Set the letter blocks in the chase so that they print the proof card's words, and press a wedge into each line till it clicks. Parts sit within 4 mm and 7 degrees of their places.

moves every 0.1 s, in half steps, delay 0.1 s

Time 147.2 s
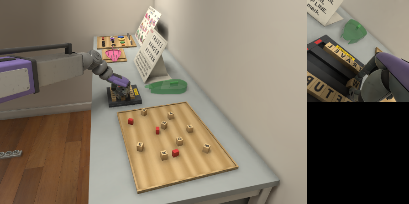C532 R467630476503600501598497522001t515532622i516563622m507533573r492529566l483531559e430576442

Rr499500500l499500500
Rt500499500i500501500r500500499l501500500
Rt500499500i500501500r500500499l501500500
Rt500497500i499502500l501500500
Rt500494500i499506501m500501503r500500502l500500502
Rm500501508r500501505
Rm500502507r500501506l500501508
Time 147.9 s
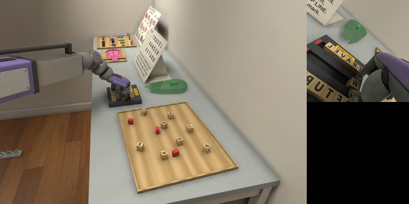C532 R467630476503600501598497522010t515526622i515569623m507533576r492529568l482530560e430576442

Rm499503506r499502505l500501506
Rm499503505r499501506l500502507
Rm500501503r500501503l500501502
Rm500501502r500501503l500501502
R501496498t501499500m500500502r500500502l500501502
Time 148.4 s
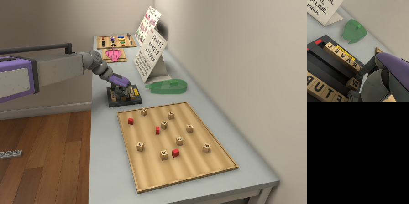C532 R467630476503600501598497522013t515525622i515570623m506536583r492531576l482532567e430576442

R501480498500498500500l500500504
R504458495500494500500m500500502r500500501
R520450484500478500500m500500502l500500502
R541458472500460500500
R557470464499446502500
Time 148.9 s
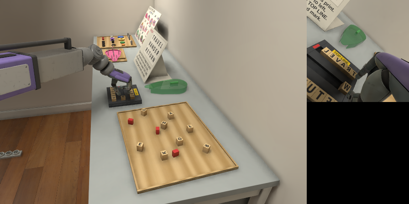C532 R471622473503600501593497537014t515524622i515570623m506536586r491531578l482532570e435569436

R562476460499442502500
R565482459502440501500
R565486457502440501500t499500500
R567488457502440501500
R567492457500440500500
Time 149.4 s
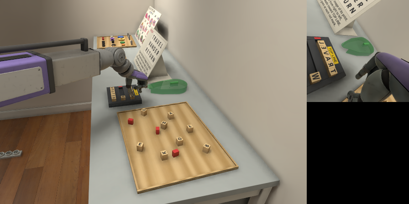C532 R486618464501600501565498576014t515524622i515570623m506536586r491531578l482532570e453565422

R567496457500440500500
R567502457499440502500
R565506457499440502500
R565512457499440502500
R565516457500440500500
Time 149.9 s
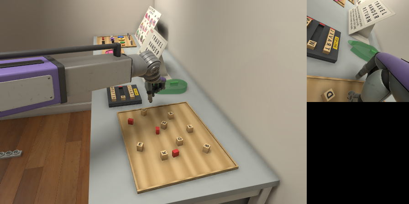C532 R505619453500600501512499599014t515524622i515570623m506536586r491531578l482532570e486566408

R565518459500440500500
R562516462499444502500
R557516464499448502500
R546514469498456499500
R533510477498468499500
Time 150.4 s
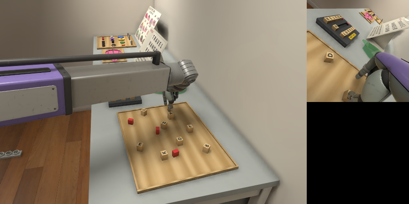C532 R520624444500600501465499593014t515524622i515570623m506536586r491531578l482532570e513570405

R517504487500482500500
R506500494
hold
hold
hold
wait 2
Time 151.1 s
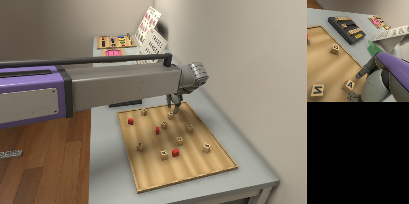C532 R523625443500600500457499590014t515524622i515570623m506536586r491531578l482532570e517571405

R496498499
hold
hold
hold
R497516503498500499500t500503500i500494499
R496534507t500505500i501492499
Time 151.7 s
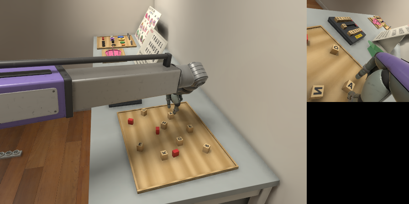C532 R522626443500600500457500590013t515525622i515569623m506536586r491531578l482532570e517572406

R496534505t500505500i501494499
R498520499t500505500i500499500
R499506497t500504500
Rt500505500
R501500498t500505500i500499500
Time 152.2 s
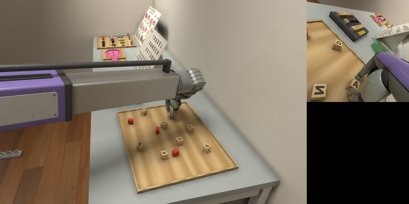C532 R522631444500600500457500590004t515532622i515565623m506536586r491531578l482532570e516577407

Rt500500499i500501500
Rt501503499i501497500m500500499r500500499
Rt501507498i501493499m500498496r500499496l501499497
Rt501507498l502499496
Rt501508498i501492499m500498496r500499496
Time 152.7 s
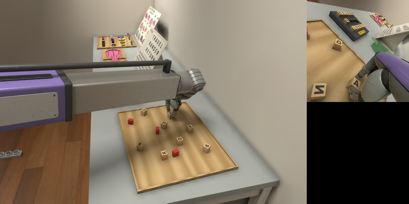C532 R522632444500600500457500590001t515533622i516564623m506535583r492531576l482531568e517577407

Rm500498496r500499496l501499496
R499484497m500499496r500499496l501499496
R499460497m500499496r500499496
R488444504502510501500m501499496r500499496l501500497
R471440518504528501500m501499496r500499496
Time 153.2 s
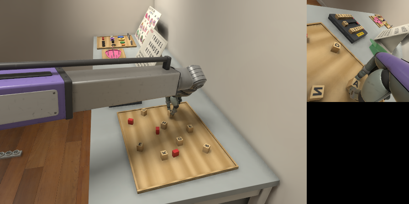C532 R521625445500600500459500591000t515533622i516564622m506533578r492529571l483530562e515571406

R452452530506546502500
R439468536506556502500m500500497r500500496l500501498
R431484542506560500500
R429492541509560499500
R428494543509560499500m500500499r500500497
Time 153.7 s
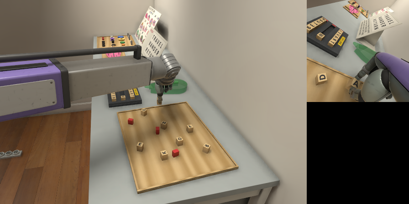C532 R508618453499600504501496600000t515533622i516564622m507532574r492529567l483531559e495566407

R428496543509562499500
R428496545508562496500
R428498543506562496500
R428498545506562496500
R425500546506562494500
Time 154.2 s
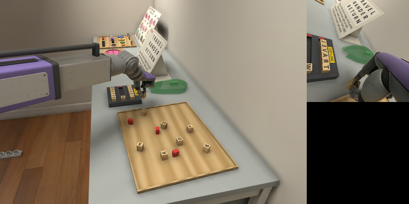C532 R490618465505599509553490584000t515533622i516564622m507532573r492529566l483531558e463567414

R425500546506560494500
R427502547504562493500
R432504544504560493500
R435508543503558491500
R446512534503548492500
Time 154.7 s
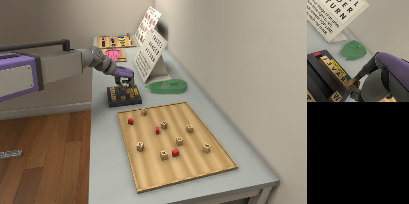C532 R471619477514599509588483544000t515533622i516564622m507532573r492529566l483531558e434569432

R462518525502536494500
R479518512499522496500
R492510504499510497500
R498502499
hold
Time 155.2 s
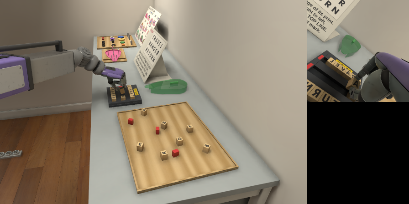C532 R464622482520598506595479523000t515533622i516564622m507532573r492529566l483531558e421574445

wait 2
R501502498499500502500
R501508498
R501510498497502501500
R501510498
R501510498
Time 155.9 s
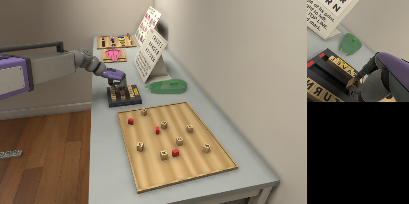C532 R464624482519598505595480522000t515533622i516564622m507532573r492529566l483531558e422575445

R501510498
R501508498
R499508497
R499508497
R497506497
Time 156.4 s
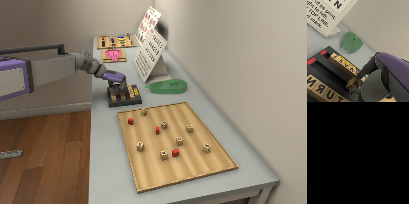C532 R464628482519598505595480522000t515533622i516564622m507532573r492529566l483531558e422578446

R495502496
R497500497499502504500
R503502499495502513500
R508504501494500523500
R510506501495498526500
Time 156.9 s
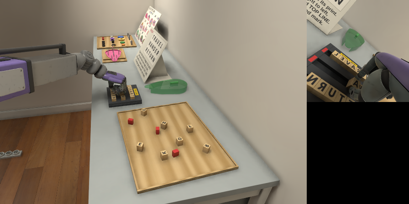C532 R464629481511599502597489522000t515533622i516564623m507532573r492529566l483531558e425577447

R509504499497500522500
R506502496497500514500
R503500492
R503502492
hold
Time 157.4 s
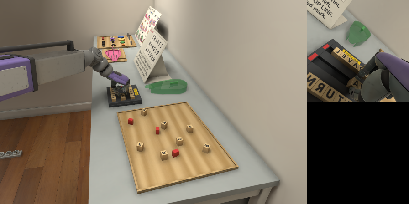C532 R465630481500600500597500522000t515533622i516564623m507532573r492529566l483531558e430575448

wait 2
R499498497
Ri500494499
Rt501504499i500498500r500500499
Rt500499500i501500500r500501500l501500500
Ri500501500r499500500l500500499
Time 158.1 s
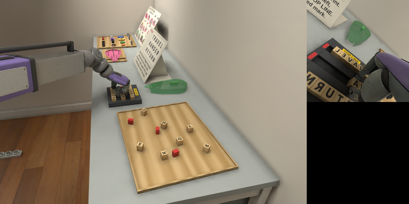C532 R465631481500600500597500522000t515533622i516564623m507532573r492529566l483531558e430576448

Rt500499500r500500499l499500500
Rt500499500i500501500r500500499l500500501
Rt500498500i500502500l500500501
Rt500494500i500506501m500500502r500500502l501500502
Ri499505500m500502505r500501506l500500505
Ri499502500m499502506r499501507l500500504
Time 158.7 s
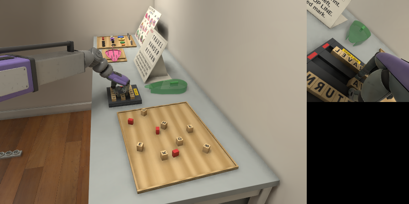C532 R465631481500600500597500522007t515528622i516569623m507533574r492529567l483531559e430576448

Rr499501507l500501508
Ri500499500m500501503r499501506l500501508
R501496498m500501503
R501480496t500499500m500501503r500501502
R504458493500496500500m500501503l500501502
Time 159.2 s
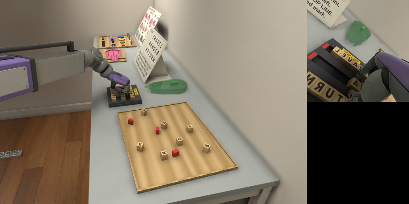C532 R465630481500600500597500522011t515526622i515569623m507535581r491531578l482532569e430574448

R526448469500486500500m500501503
R554452436500474500500m500501503
R575462411500466500500m500501504
R583472399500460500500l500500501
R589482395500458500500
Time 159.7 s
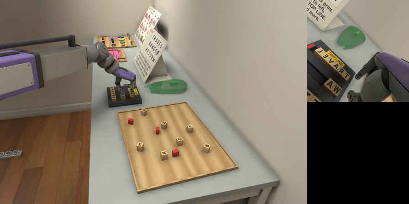C532 R477620467500600499591500541012t515526622i515569623m507536586r491532578l482532570e444565428

R589490393502458501500
R589502393502458501500
R589514395500458500500
R585522400498460499500
R578524406500464500500
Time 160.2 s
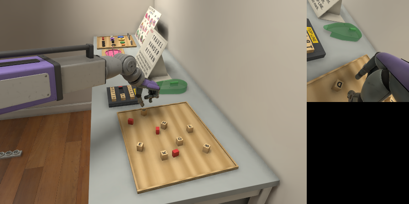C532 R498620443500600500572500570012t515526622i515569623m507537587r491532578l482532570e464565403

R562522424500470500500
R547516444500478500500
R526510467498486499500
R511504485
hold
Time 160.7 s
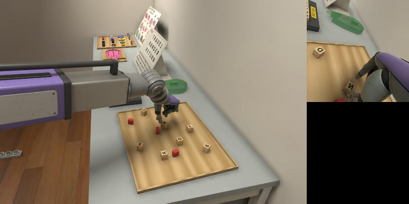C532 R513625426500600500553501585012t515526622i515569623m507537587r491532578l482532570e482570387

hold
R499516502t500501500i500499500
R502534507t500505500i500496500
R502534505t500506500i500495500
R502520501503500499500i501494500
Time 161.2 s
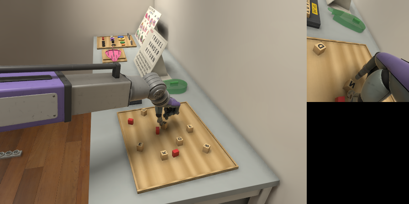C532 R514630427500600499553501585009t515528622i515567623m507537587r491532578l482532570e483574388

R499508497t500505500i501495500
Rt500505500i501495499
Rt500504498i500497499m500500499
Rt501508497i501493499m500498496r500499496l501500497
Rl502499496
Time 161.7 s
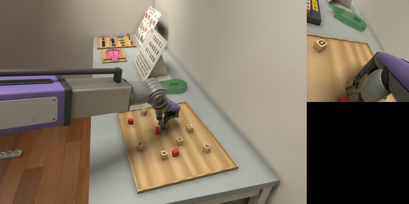C532 R514632427500600500553500585003t515532623i516563622m507537587r491532578l482532570e482576387

Rt501507498m500498496r500499496
Rt501506498i501492498m500498496r500499496l501499496
Rm500498496r500499496l501499496
Rm500499496r500499496
R499486497t501507498i500494499m500499496r500499496l501500497
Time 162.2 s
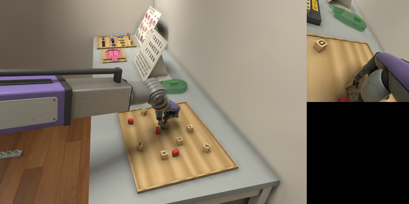C532 R514632427500600500553500585001t515532622i516562622m507533580r492530572l483530563e482576387

R499464497m500499496r500499496
R487446513500506500500
R469438536503516497500m500500497r500499496l500501498
R445448562506526496500
R428466581506532494500
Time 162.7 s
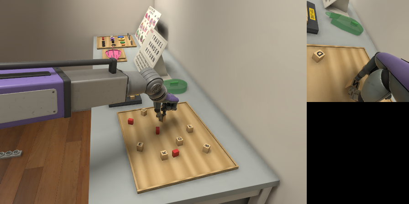C532 R510621432501600501559498581001t515532622i516563622m507532575r492529568l483531560e474566393

R417484594507536492500
R414492597509538492500m500500498r500501498
R414496597509538492500
R414496597508538490500
R414498597506538489500
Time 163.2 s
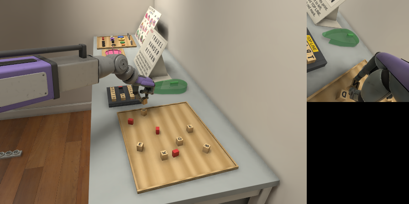C532 R489618457509599506581489557001t515532622i516563622m507533573r492529566l483531559e446567417

R416500596506538489500
R419502595505536491500
R423504590505534491500
R438510572503528492500
R458520549502520494500
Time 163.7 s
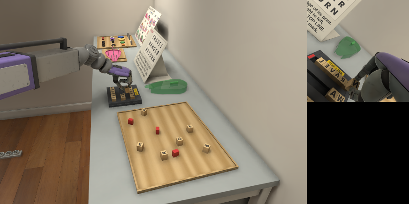C532 R468619481520598505594480528001t515532622i516562622m507533572r492529566l483531558e423572446

R476520526501512496500
hold
hold
R501498498
hold
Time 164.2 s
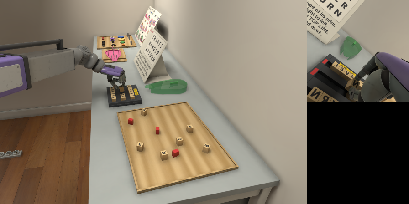C532 R463622486523597504595477521001t515532622i516562622m507533572r492529566l483531558e420575451

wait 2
R499500497
R499504497500498500500
R501508496500496500500
R501510496
R501510498501496503500
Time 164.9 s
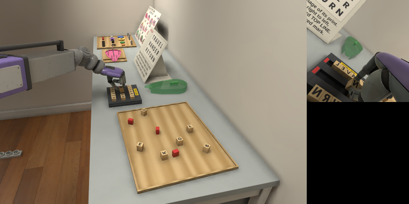C532 R464624486522597504595477522001t515532622i516562622m507533572r492529566l483531558e420576450

R501510498
R501508498500498500500
R501508498
R499508497
R497506497
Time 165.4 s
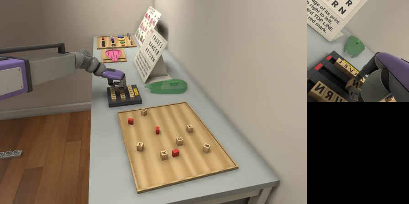C532 R464627486522597505594478524001t515532622i516562622m507533572r492529566l483531558e420578450

R495504496
hold
R501502498499500510500
R504504499495500520500
R509504499493500525500
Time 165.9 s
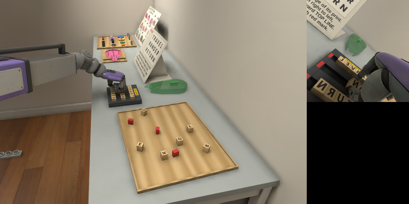C532 R463628486517598504595482524001t515532622i516563622m507533572r492529566l483531558e421579450

R511506499493500525500
R507504498496500518500
R504502493
hold
R500500494
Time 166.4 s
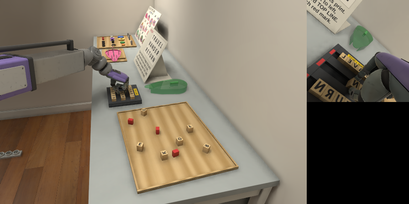C532 R464630486503600500597497525001t515532622i516563622m507533572r492529566l483531558e428576452

hold
hold
R501498498
hold
hold
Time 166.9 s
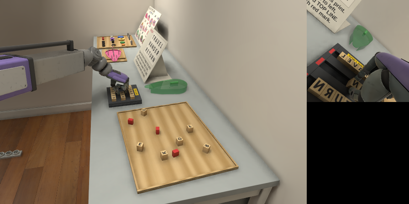C532 R464630486503600500597497525001t515532622i516563622m507533572r492529566l483531558e429576452

Rt500504499i500496499
Rt500501500i500499500r500500499
Rt500499500i500501500r500500501
Rr499500500
Rt500499499i500501500r500500499
Ri500501500r500500499
Rt500496500i499505501
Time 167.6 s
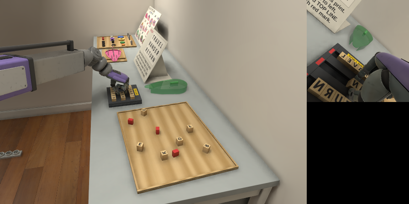C532 R464630486503600500597497525003t515530622i516564622m507533572r492529567l483531559e429576452

Rt500495500i499506500m500500505r500500503l500499504
Rm500500507r499502505l500500504
Ri500503500m500501505r499501506l500501509
Rm500500506r499502505
Rm500501505r500501503l500501504
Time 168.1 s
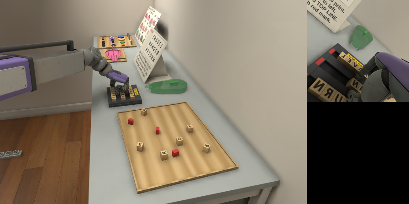C532 R464630486503600500597497525011t515525622i515570623m507533578r491530572l482531563e429576452

R501490496m500501505r500501503l500501502
R503468492500496500500l500501502
R514454477500486500500m499501503l500501502
R541464442501470503500m499502503r500500501l500500502
R564482412501458503500
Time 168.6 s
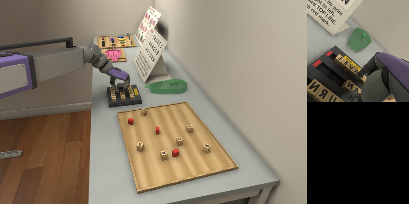C532 R467624483503600500595497531012t515525622i515570623m506534585r491532577l482533568e433570444

R577496393501450503500
R577502391499448502500l500500501
R575504397499450502500l500500502
R566504411499458502500
R552502429499468502500
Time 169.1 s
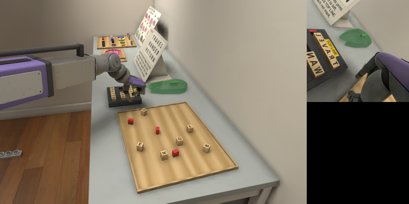C532 R484624459501600500575499566013t515525622i515571623m506536587r491532578l482532570e451570418

R533502452499478502500
R515500475500488500500
hold
hold
hold
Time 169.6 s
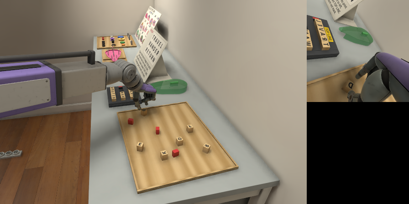C532 R492625449500600501563500578013t515525622i515571623m506536587r491532578l482532570e461570406

R504518501498500499500t500502500i501494499
R505536504t500504500i501492499
R505534504
R502518501500502500500t500504500i499500500
R499508497t500503500i500501500
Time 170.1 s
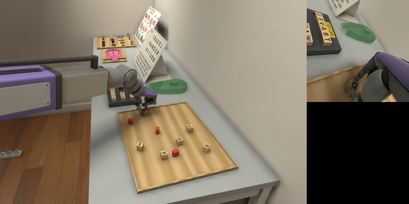C532 R493631450500600499563500578006t515529622i516563622m506536587r491532578l482532570e462575408

R499502497t500503500
Rt500504500
Rt500504500i500501500
Rt499499500i499503500
Rt500503499i499500500m500500499r500499499l501500499
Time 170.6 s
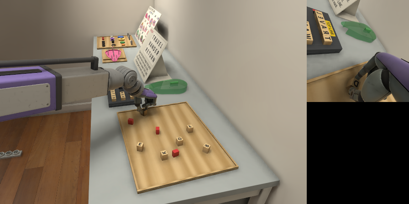C532 R493632450500600499563501577004t515532622i516566622m506536587r491532578l482532570e462576408

Rt500506498i500496500m501498496r500499496l501499497
Rt501507498l502499496
Ri501495499m500498496r500499496l502499496
R499486497t501506499i501493499m500498496r500499496l502500496
R499462497t500507499m500498496r500499496l501499496
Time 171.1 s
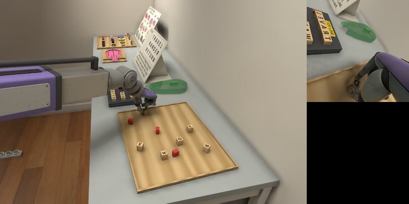C532 R493631450500600499563500577000t515534621i515566623m506534582r492530574l483531565e462575408

R490444511503506499500m500499496r500499496l501500497
R471436536506518496500t500508498i501492499m500499496r500499496l501500497
R448448565507530492500t501508497i501493499m500499496r500499496
R432466589508540490500
R423486601508546488500m500500497r500500496l500500498
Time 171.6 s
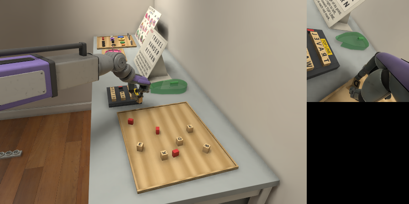C532 R483618462505600503577494563000t515534622i516565623m507532576r492529569l484530560e448566419

R420494606509546486500
R421500602509544486500
R427504596508542488500m500501498r500500497
R442512577506534489500
R461522552503524492500
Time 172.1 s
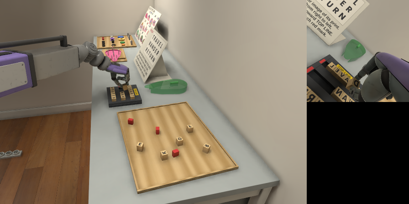C532 R465619488518598505594481530000t515534622i516565623m507533573r492529566l483530558e423571449

R478522526501514496500
R491512508
hold
hold
hold
